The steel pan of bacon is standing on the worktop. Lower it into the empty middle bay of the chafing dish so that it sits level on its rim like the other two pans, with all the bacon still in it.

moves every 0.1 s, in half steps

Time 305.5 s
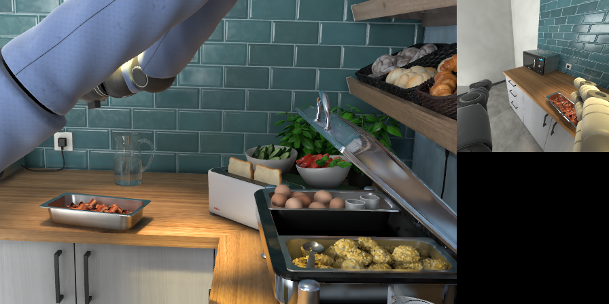C512 R403537584431521569571502570152t500408677i515590678m485590678e511454452

R496498500t500501500i500499500m500499500
R500502509497500501500t500509500i500491500m500491500e514518498
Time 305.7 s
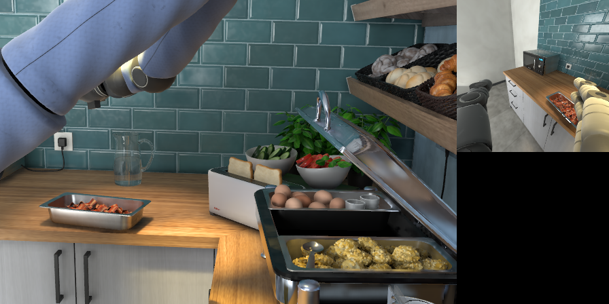C512 R403537584431521569571502570152t500409677i515589678m485589678e511454452

R507510522492500503500t500512500i500488500m500488500e529538504
R517522542483498507500t500511500i500489500m500489500e530542520
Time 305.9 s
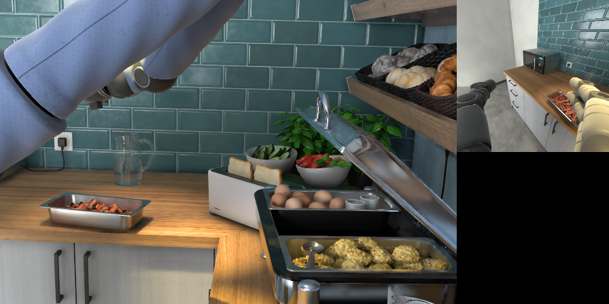C512 R405538587430523568571506570139t500418677i515580679m485580679e514457452

R526534560473498509500t500509499i500490499m500490499
R530544573468500511500t500507499i500489499m500489499
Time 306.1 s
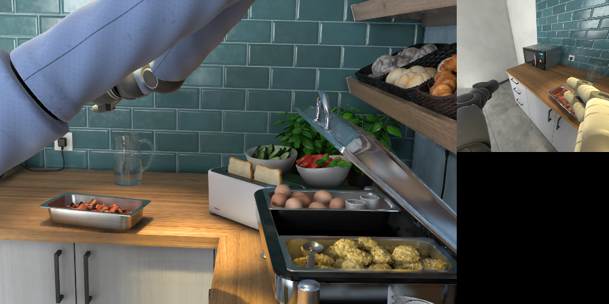C512 R408543594429527565570516570128t500423677i515574678m485574678e515460457

R528546577463502511500t500506500i500489500m500489500
R529550575461504510500t500506500i500488500m500488500e517546556
